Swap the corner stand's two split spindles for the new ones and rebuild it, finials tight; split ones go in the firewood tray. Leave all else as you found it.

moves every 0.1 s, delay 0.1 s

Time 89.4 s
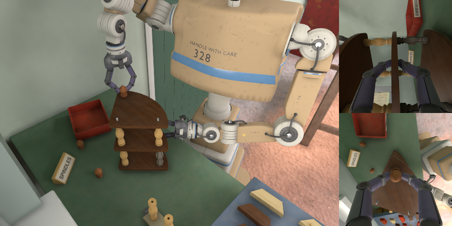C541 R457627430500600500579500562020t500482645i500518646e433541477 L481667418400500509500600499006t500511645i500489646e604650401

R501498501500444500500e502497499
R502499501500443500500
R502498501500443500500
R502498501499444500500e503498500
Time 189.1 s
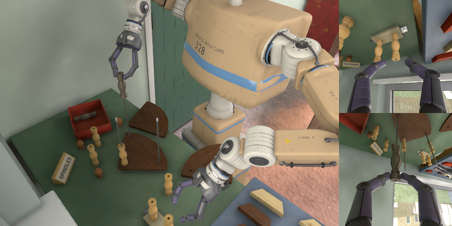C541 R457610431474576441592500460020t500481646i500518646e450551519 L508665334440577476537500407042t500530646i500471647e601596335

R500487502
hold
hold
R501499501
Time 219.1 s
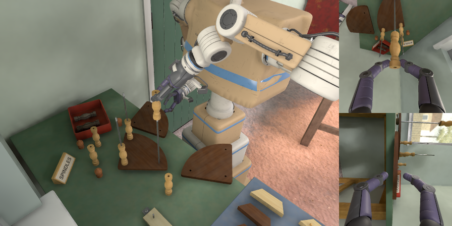C541 R495699490442500418499400500034t500475646i500525646e528644561 L490610396438576519472502404018t500517646i500482646e570556344

hold
hold
hold
L501510501
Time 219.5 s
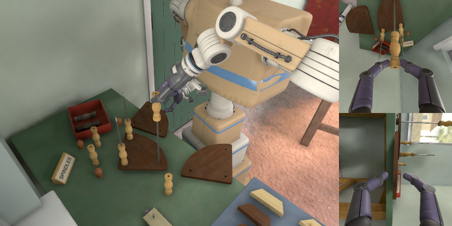C541 R495699490442500418499400500034t500475646i500525646e528644561 L490610396438576519472502404018t500517646i500482646e570556343

L501521501
L501529501
L501532500
L501534500
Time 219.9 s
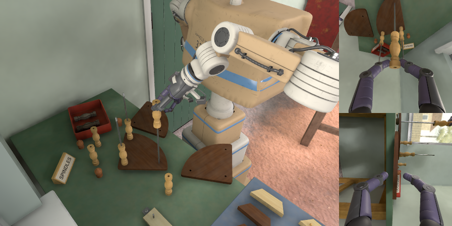C541 R495699490442501418499400500034t500475646i500525646e528644561 L490622396439577519472502404018t500517646i500482646e567563342

L501534500e497521495
L502534501
L502534501
L501534501
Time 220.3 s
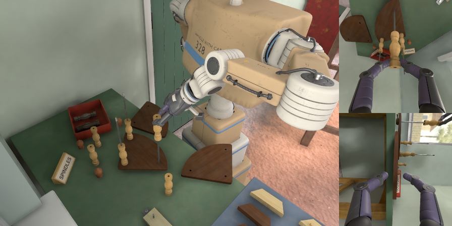C541 R495699490442501418499400500034t500475646i500525646e528644562 L490637396439577519472502404018t500517646i500482646e565573340

L501534500
L501534500
L501534501
L501533501
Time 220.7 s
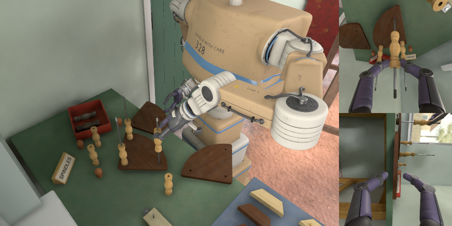C541 R495699490442501418499400500034t500475646i500525646e528644562 L490653396439577519472502404018t500517646i500482646e565586339

L501533500e504527500
L501531500e504524501
L501527501e504521501
L501518501501500501500e504514501
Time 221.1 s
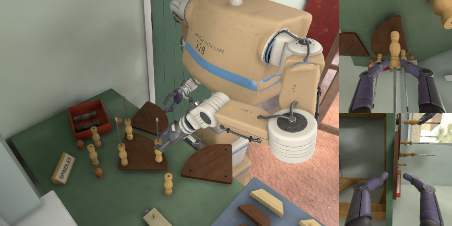C541 R495699490442501418499400500034t500475646i500525646e528644562 L490666396439577519472502404018t500517646i500482646e566596340

L501510501e503507500
Le502504500
L501500501
hold
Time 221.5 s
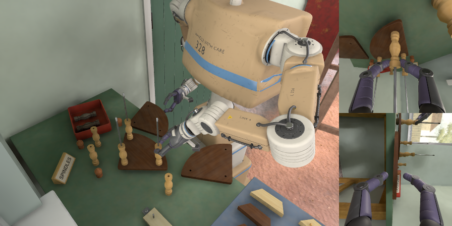C541 R495699490442500418499400500034t500475646i500525646e528644562 L490669396438576520472502404020t500517646i500481647e567598340

hold
Lt500490496i500516494
Lt500499500i500501500
Lt500502500i500498500
Lt500504500i500496500
Lt500510500i500491500
Lt500511500i500490500
Lt500507500i500494500
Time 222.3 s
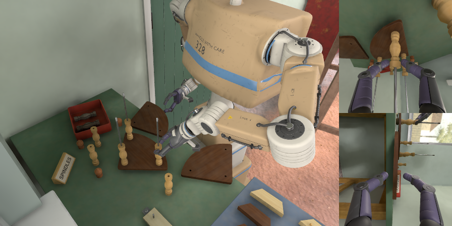C541 R495699490442500418499400500034t500475646i500525646e528644561 L490669396438576520472502404032t500524646i500476647e567598340

Li500498500
hold
hold
R495499492500501501500
R488499483
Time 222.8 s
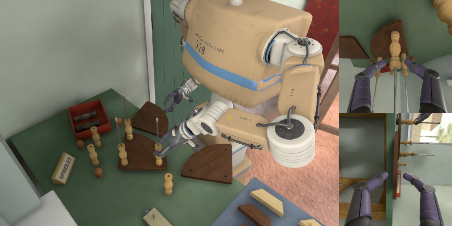C541 R495699489442501419499400500034t500475646i500525646e528645561 L490669396438576520472502404041t500529646i500471647e567598340

R485499478
R485499478
R486499480
R488499483
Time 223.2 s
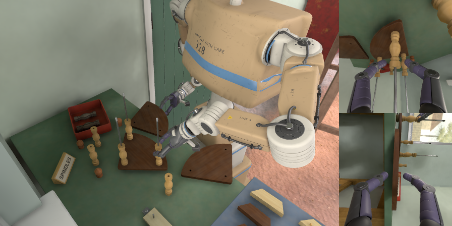C541 R488699480441500419500400500034t500475646i500525646e523647558 L490669396438576520472502404041t500529646i500471647e567598340

R489499485
R491499487
R495499493
R499499498
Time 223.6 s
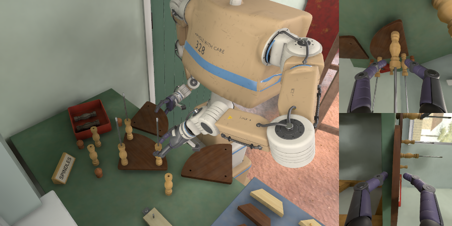C541 R483699474441500419500400500034t500475646i500525646e520649556 L490669396438576520472502404041t500529646i500471647e567598340

R500499500500501500500
hold
R501499501500500500500
Rt500506500i500496501
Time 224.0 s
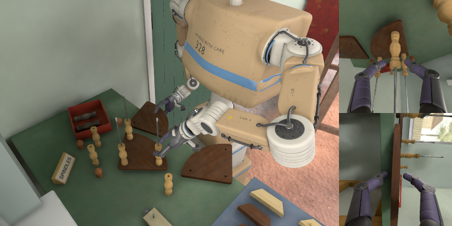C541 R483699473441500419500400500034t500475646i500525646e520649556 L490669396438576520472502404041t500529646i500471647e567598340

hold
Rt500506499i500496500
Rt500506500i500494500
Rt500505500i500494500
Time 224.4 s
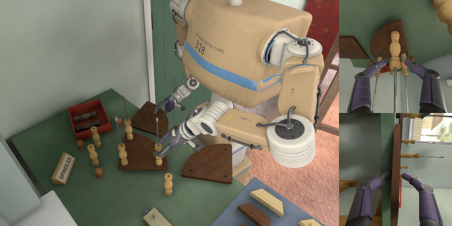C541 R483699474441500419500400500024t500481646i500522647e520649556 L490669396438576520472502404041t500529646i500471647e567598340

Rt500505500
Rt500505500i500494500
Rt500505500i500494500
Rt500501500i500494500
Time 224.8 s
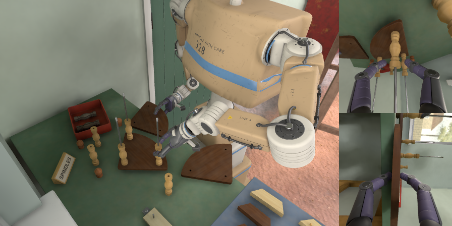C541 R483699474441500419500400500011t500487647i500514647e520649556 L490669396438576520472502404041t500529646i500471647e567598340

Rt500499500i500494500
Rt500508497i500490496
Rt500521490i500474485
Rt500532481i500460471
Rt500533478i500457467
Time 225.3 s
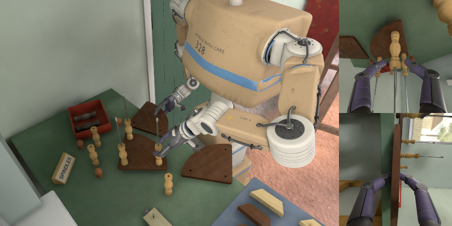C541 R483699474441500419500400500005t500489646i500511646e520649556 L490669396438576520472502404041t500529646i500471647e567598340

Rt500533479
R500497500498500502500
R500496500496500503500t500532480
R501495500495500503500
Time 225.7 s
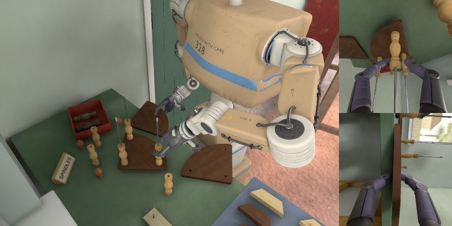C541 R483698474441497419502400503005t500489645i500511646e521650554 L490669396438576520472502404041t500529646i500471647e567598340

R501494500495500503500
hold
hold
hold
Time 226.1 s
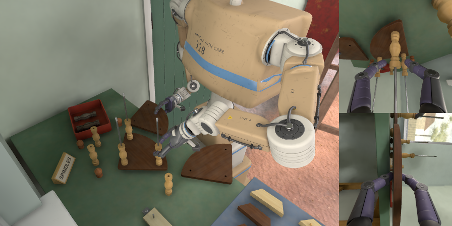C541 R483697473441492419505400507005t500489645i500511646e523650552 L490669396438576520472502404041t500529646i500471647e567598340

hold
R501498501
R501498502
R501499502500500501500
hold
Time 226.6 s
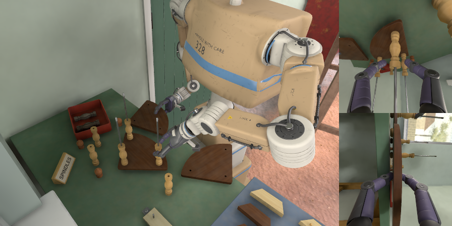C541 R483697474441492419505400507005t500489645i500511646e523650552 L490669396438576520472502404041t500529646i500471647e567598340

hold
hold
R500488500500500500500 L508489498
R500479500502500499500 L516479495
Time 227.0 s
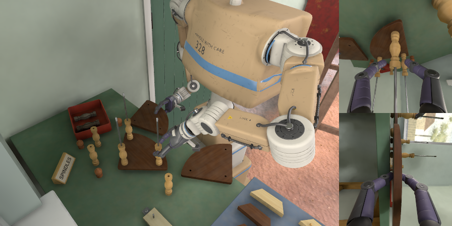C541 R483694474441492419505400506005t500489645i500511646e522650554 L492667395438576520473502404041t500529646i500472647e568597339

R501473501501500499500 L519468495499500499500
R501470499498499502500 L518458496499499497500
R499471494492496508500e488500500 L513448498499497495500
R497472488486494514500 L508441500498496493500
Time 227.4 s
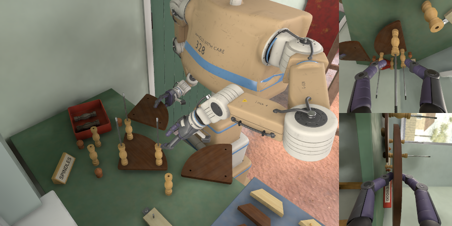C541 R483682472445484418511401512005t500489645i500511646e516646561 L499647394441579517475502403041t500529646i500472647e571583337

R495471482482494519500 L505437501498495492500e487434514
R494468478481495522500 L505437502498494492500e494435518
R493464475483498522500 L505436502497494492500
R491460474484503520500 L505436502497495492500
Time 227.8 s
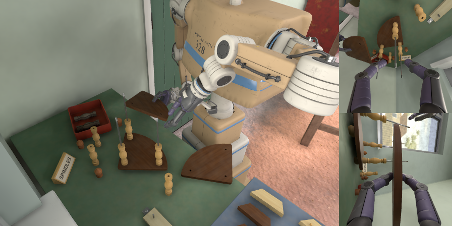C541 R481670464458452423535413535005t500489645i500511646e516653546 L501625394447584511482502402041t500529646i500472647e568557344

R489457473484506519500 L504436502498495492500
R489457473486507518500 L504442503498495493500e509457525
R490459471489506517500 L504455503498496494500e510463523
R491460470493504515500e477501481 L503470503e507477516
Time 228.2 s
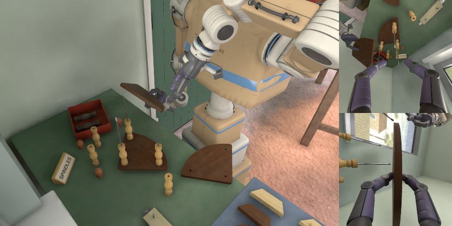C541 R476649450470426440561437547005t500490645i500511646e514657529 L502600394456589505489500401041t500529646i500472647e572539353

R493462466500500512500e459496500 L501484502500499498500
R496464464508495507500
R496469468516489496500
R497474473523485485500
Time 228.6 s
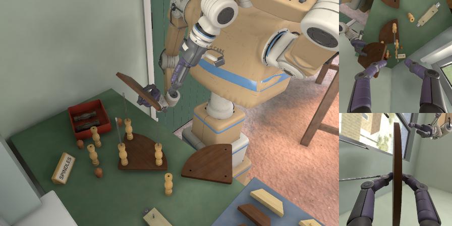C541 R474636437478430432562436546005t500489645i500511646e492653533 L502598394457590505490501401041t500529646i500472647e573536355

R499477476526484478500 L502498502
R500479478527485475500
R500479479526487473500
R499480481524490474500
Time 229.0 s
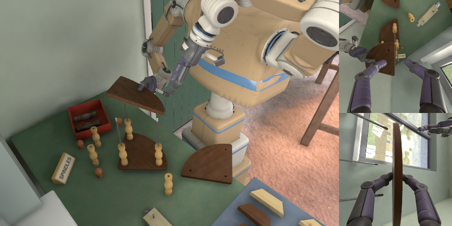C541 R473628426477469408525406525005t500489645i500511646e474641543 L503598395457590505490500401041t500529646i500472647e573536355

R500487486518494480500
R500493491513496485500 L501499500
R501504496507498492500e489491496
R501511499
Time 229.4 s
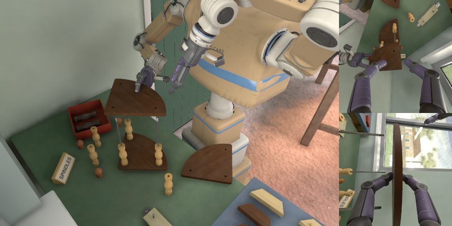C541 R472627421479494402502400506005t500490645i500511646e467636541 L502598394457590505490500401041t500529646i500472647e573536355

R502509501
R502503501500500500500
hold
hold
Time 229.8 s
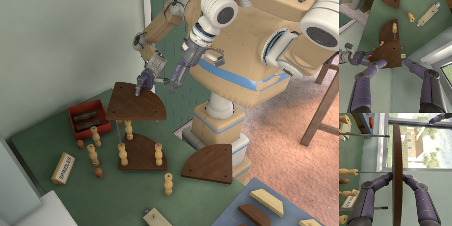C541 R472629421479494402501400506005t500490645i500511646e467636541 L502598394457590505490500401041t500529646i500472647e573536355

R503498499499500501500t500531481i500456467
R504497498498501501500
hold
R502497500
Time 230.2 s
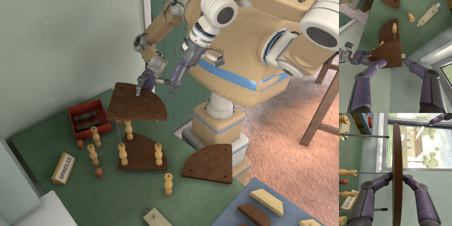C541 R473628420478493403502400507005t500489645i500511646e468638540 L502598394457590505490500401041t500529646i500472647e573536355

R502498500
hold
hold
hold
R501502501499500500500
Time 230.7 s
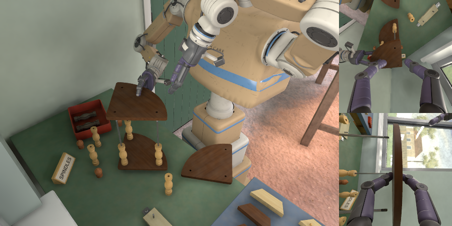C541 R473628420478493403502400507005t500489645i500511646e468638540 L502598394457590505490500401041t500529646i500472647e573536355

R502506501
R502507501
R501506500
R501506500
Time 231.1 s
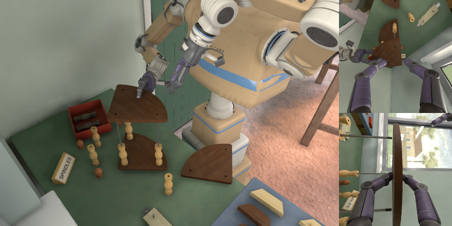C541 R473632420478492403502400508005t500489645i500511646e470639540 L502598394457590505490500401041t500529646i500472647e573536355

R501505501
R501502501
hold
R501499500
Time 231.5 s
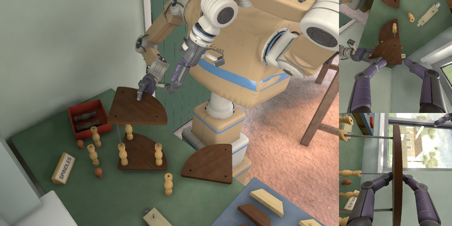C541 R473633420478492403502400508005t500489645i500511646e470639541 L502598394457590505490500401041t500529646i500472647e573536355

hold
R501500501
R501507501
R501516501
R501521500
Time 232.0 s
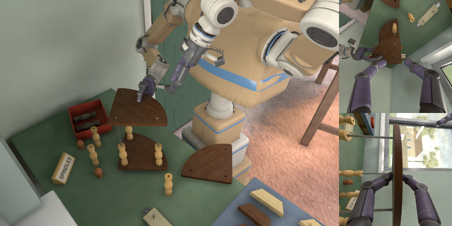C541 R473637420478492403502400507005t500489645i500511646e471640541 L502598394457590505490500401041t500529646i500472647e573536355

R501522500
R501524501
R501523501
R501523501e504504496
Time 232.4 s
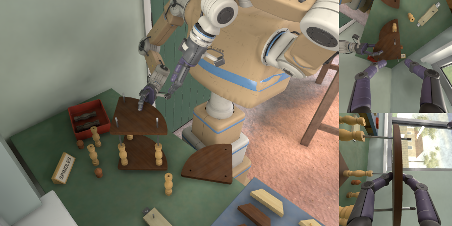C541 R473649420478492403502400508005t500489645i500511646e475642541 L502598394457590505490500401041t500529646i500472647e573536355

R501524500
R501524500
R501523501
R501521501i500456466
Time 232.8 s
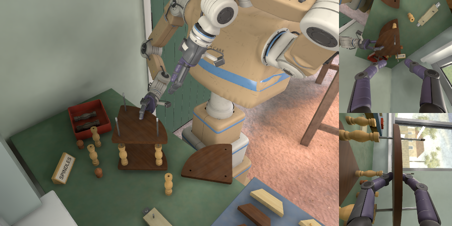C541 R473660420478492403502400508005t500489645i500511646e477645539 L502598394457590505490500401041t500529646i500472647e573536355

R501520500
R501514500
R501509501
hold
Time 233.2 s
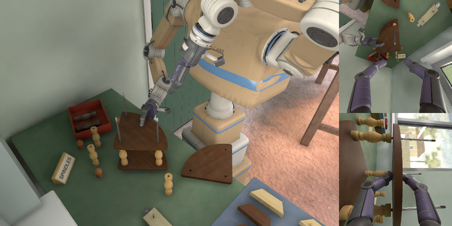C541 R473666420478492403502400508005t500489645i500511646e480646538 L502598394457590505490500401041t500529646i500472647e573536355

hold
R501499500
hold
Rt500524487i500464476
Rt500508496i500486494
Rt500499500i500501500
Rt500497500i500503500
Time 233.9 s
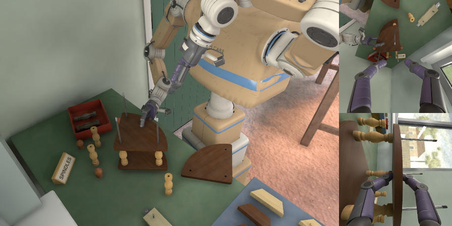C541 R473666420478492403502400508009t500488646i500513647e480647537 L502598394457590505490500401041t500529646i500472647e573536355

Rt500495500i500504500
Rt500486500i500513499
hold
Rt500492500i500509500
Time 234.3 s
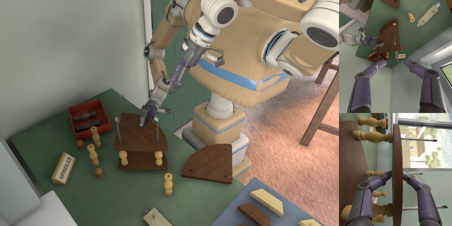C541 R473666420478492403502400508029t500477646i500522646e480647537 L502598394457590505490500401041t500529646i500472647e573536355

Ri500503500
hold
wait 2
R502498512501499500500t500496500i500504500 L502510497500499501500t500501500i500499500
R504498524503499500500 L503523492500499503500
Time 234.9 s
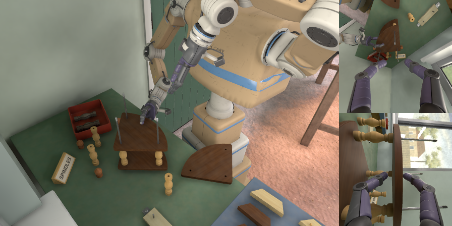C541 R474666422479493403502400507035t500474646i500526646e480646539 L503600394456590505490500400041t500529646i500471647e573537354

R505498534504498499500 L504537486500499504500
R504498538504498499500 L505547482500498505500
R498498533504498501500e489480527 L506553480500498506500
R489498526504498503500 L507556480500498506500
